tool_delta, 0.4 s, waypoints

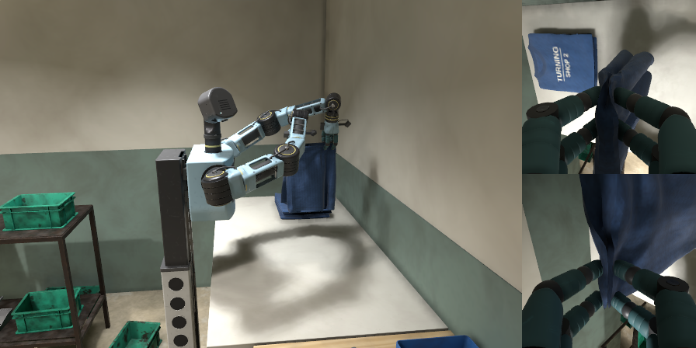R 141 359 1738, -7 72 69, 7 69 -72, 4, tips 19 -10 131, 19 10 130, -19 8 130, -19 -11 132. L 310 359 1753, -2 96 29, 9 29 -95, 4, tips 18 10 128, 19 -11 129, -19 -12 129, -19 8 128. Base. Camera 801, -1 27 96, 100 2 0

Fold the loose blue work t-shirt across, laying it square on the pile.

R500501499500500500496t500527483i500464475m500465475r500540470 L500501499500500500496t500482490i500532478m500533478r500471481 B500504500
